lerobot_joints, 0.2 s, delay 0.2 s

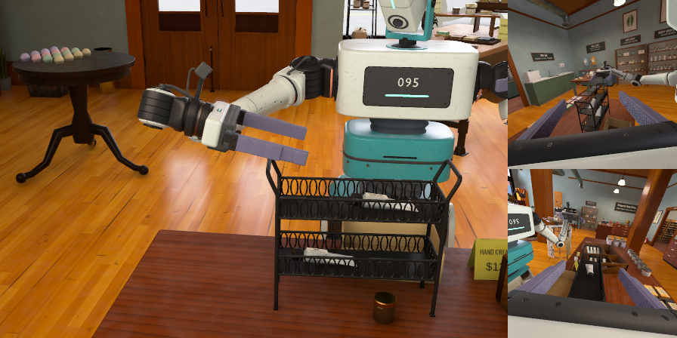R joints 72 37 -26 48 -58 107 -69, 553 -230 315, -6 97 -23, 100 6 1, 128. L joints 24 35 33 133 -72 84 -10, 375 197 377, 48 -88 -7, -88 -48 1, 128. Torso joints 343. Camera 1506 -182 635, -92 -13 -36, -13 99 0
{"right_j1.pos": 71.7, "right_j2.pos": 37.4, "right_j3.pos": -25.7, "right_j4.pos": 48.4, "right_j5.pos": -57.6, "right_j6.pos": 107.0, "right_j7.pos": -68.7, "right_grip.pos": 100, "left_j1.pos": 23.8, "left_j2.pos": 35.0, "left_j3.pos": 33.0, "left_j4.pos": 133.0, "left_j5.pos": -72.3, "left_j6.pos": 83.9, "left_j7.pos": -9.9, "left_grip.pos": 100, "t1.pos": 343.2}

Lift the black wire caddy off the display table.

{"right_j1.pos": 66.9, "right_j2.pos": 37.3, "right_j3.pos": -24.6, "right_j4.pos": 50.0, "right_j5.pos": -56.2, "right_j6.pos": 105.1, "right_j7.pos": -70.6, "right_grip.pos": 100, "left_j1.pos": 23.9, "left_j2.pos": 35.0, "left_j3.pos": 32.8, "left_j4.pos": 133.0, "left_j5.pos": -72.3, "left_j6.pos": 83.9, "left_j7.pos": -9.9, "left_grip.pos": 100, "t1.pos": 343.0}
